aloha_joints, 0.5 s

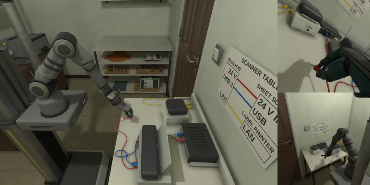R joints -1 34 15 130 55 -37 -15, 472 50 842, 16 8 -98, 84 -53 10, 6, tips 12 31 105, 20 49 106, 5 50 105. Torso joints 578. Base. Camera 573 -597 1494, -5 81 -59, 100 4 -2
[-0.011, 0.591, 0.260, 2.261, 0.964, -0.638, -0.264, 0.07, 0.012, 0.031, 0.105, 0.020, 0.049, 0.106, 0.005, 0.050, 0.105, 0.578, 0.000, 0.000, 0.000]

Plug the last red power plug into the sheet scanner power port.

[0.118, 0.604, 0.208, 2.250, 1.044, -0.667, -0.075, 0.00, 0.015, 0.053, 0.095, 0.018, 0.036, 0.101, 0.005, 0.041, 0.100, 0.578, 0.000, 0.000, 0.000]
